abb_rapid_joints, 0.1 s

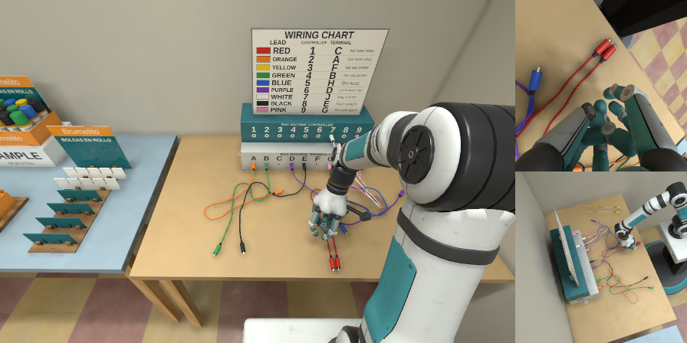R joints 7 16 121 8 63 -93, 418 -12 902, -32 16 -93, 17 98 11, 21, tips 0 24 106, 19 -7 147, 12 17 147, 5 -9 126, 23 9 80. Torso joints 608. Base. Head 0 45. Camera 23 187 1557, 71 0 -71, 0 -100 0
MoveAbsJ [7.0,15.7,120.9,8.0,63.3,-93.0], vmax, fine, tool0;
g_MoveTo 21.0;
Set_thumb [0.0,24.3,106.4];
Set_index [19.1,-6.6,147.0];
Set_middle [12.0,16.6,146.7];
Set_ring [5.2,-9.3,126.2];
Set_little [22.9,9.2,79.6];
Set_torso [608.4];
Set_base [0.0,0.0,0.0];
Set_head [0.1,45.0];

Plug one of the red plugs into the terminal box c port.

MoveAbsJ [4.6,14.3,123.4,3.3,63.5,-101.7], vmax, fine, tool0;
g_MoveTo 29.7;
Set_thumb [0.0,28.0,99.4];
Set_index [19.9,-6.6,147.2];
Set_middle [11.5,16.0,147.6];
Set_ring [11.4,-15.8,113.9];
Set_little [20.0,7.0,92.5];
Set_base [0.1,0.0,0.0];
